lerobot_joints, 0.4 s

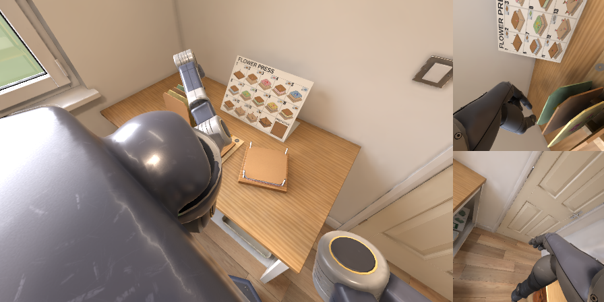R joints -46 68 81 127 -41 -98 -67, 421 -256 1054, 0 0 -100, 100 0 0, 96, tips 15 -12 123, 21 106 124, 4 106 125, -13 107 122, -28 104 102. L joints 54 63 31 46 -13 -55 -81, 363 848 1029, -25 64 -73, -96 -26 10, 4, tips 15 -33 124, 16 -61 126, 6 -44 74, -10 -40 66, -21 -39 59. Torso joints 650. Base. Head 58 50. Camera 74 68 1506, 34 54 -77, 85 -53 0
{"right_j1.pos": -46.3, "right_j2.pos": 67.9, "right_j3.pos": 80.8, "right_j4.pos": 126.6, "right_j5.pos": -40.7, "right_j6.pos": -98.1, "right_j7.pos": -67.1, "right_grip.pos": 100, "right_thumb_x.pos": 14.9, "right_thumb_y.pos": -12.0, "right_thumb_z.pos": 123.1, "right_index_x.pos": 21.1, "right_index_y.pos": 105.6, "right_index_z.pos": 124.2, "right_middle_x.pos": 3.9, "right_middle_y.pos": 106.3, "right_middle_z.pos": 125.3, "right_ring_x.pos": -12.5, "right_ring_y.pos": 106.7, "right_ring_z.pos": 121.6, "right_little_x.pos": -28.2, "right_little_y.pos": 104.4, "right_little_z.pos": 102.2, "left_j1.pos": 53.8, "left_j2.pos": 62.7, "left_j3.pos": 31.0, "left_j4.pos": 46.0, "left_j5.pos": -13.2, "left_j6.pos": -54.8, "left_j7.pos": -80.8, "left_grip.pos": 5, "left_thumb_x.pos": 14.7, "left_thumb_y.pos": -32.9, "left_thumb_z.pos": 124.1, "left_index_x.pos": 15.7, "left_index_y.pos": -60.9, "left_index_z.pos": 125.6, "left_middle_x.pos": 6.4, "left_middle_y.pos": -43.7, "left_middle_z.pos": 74.2, "left_ring_x.pos": -10.0, "left_ring_y.pos": -40.1, "left_ring_z.pos": 65.9, "left_little_x.pos": -21.3, "left_little_y.pos": -38.9, "left_little_z.pos": 59.4, "t1.pos": 649.6, "forward.pos": 0.0, "left.pos": 0.0, "turn_left.pos": 0.0, "pan.pos": 57.8, "tilt.pos": 50.0}

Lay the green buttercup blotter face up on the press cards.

{"right_j1.pos": -46.2, "right_j2.pos": 67.9, "right_j3.pos": 80.8, "right_j4.pos": 126.5, "right_j5.pos": -40.7, "right_j6.pos": -98.1, "right_j7.pos": -67.1, "right_grip.pos": 100, "right_thumb_x.pos": 14.9, "right_thumb_y.pos": -12.0, "right_thumb_z.pos": 123.1, "right_index_x.pos": 21.1, "right_index_y.pos": 105.6, "right_index_z.pos": 124.3, "right_middle_x.pos": 3.9, "right_middle_y.pos": 106.3, "right_middle_z.pos": 125.3, "right_ring_x.pos": -12.6, "right_ring_y.pos": 106.7, "right_ring_z.pos": 121.6, "right_little_x.pos": -28.2, "right_little_y.pos": 104.3, "right_little_z.pos": 102.2, "left_j1.pos": 57.5, "left_j2.pos": 65.2, "left_j3.pos": 33.0, "left_j4.pos": 37.9, "left_j5.pos": -11.3, "left_j6.pos": -48.1, "left_j7.pos": -78.0, "left_grip.pos": 5, "left_thumb_x.pos": 14.8, "left_thumb_y.pos": -33.1, "left_thumb_z.pos": 124.1, "left_index_x.pos": 15.6, "left_index_y.pos": -60.8, "left_index_z.pos": 125.5, "left_middle_x.pos": 6.4, "left_middle_y.pos": -43.3, "left_middle_z.pos": 73.9, "left_ring_x.pos": -10.1, "left_ring_y.pos": -40.1, "left_ring_z.pos": 65.6, "left_little_x.pos": -20.9, "left_little_y.pos": -38.9, "left_little_z.pos": 59.5, "t1.pos": 649.7, "forward.pos": 0.0, "left.pos": 0.0, "turn_left.pos": 0.0, "pan.pos": 57.9, "tilt.pos": 50.0}
